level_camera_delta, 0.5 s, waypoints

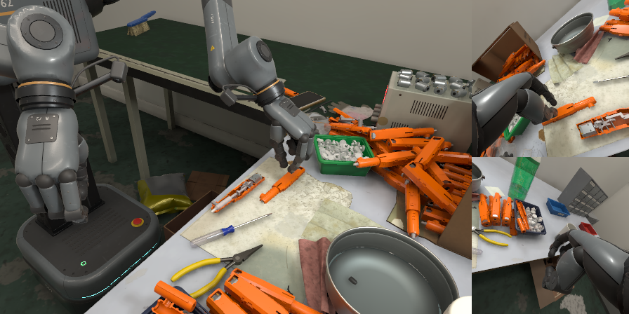R -208 312 318, 1 100 0, 18 -1 -98, 10, tips 17 28 107, 26 64 109, 6 44 75, -13 40 66. L 117 390 536, 2 100 -1, -86 2 51, 0, tips 17 -37 124, 24 -57 125, 6 -44 75, -13 -40 67. Camera 1192, 1 57 82, 100 -2 0

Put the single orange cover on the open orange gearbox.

R500500500500500500501t500500500i499500500m500500500r500500500 L499516500501502500524t500519500i501482500m500500500r500500500
